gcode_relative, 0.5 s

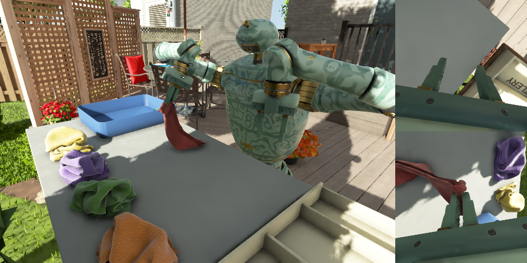R 530 -111 992, 47 -1 -88, 88 1 47, 7. L 444 288 972, 0 0 -100, -35 94 0, 50. Base. Camera 975 620 1232, -58 -72 -39, -78 62 1

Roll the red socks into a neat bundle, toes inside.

T1 G91 G1 X50.2 Y-2.9 Z-47.4 A-0.1 B6.2 C0.2 S7.2
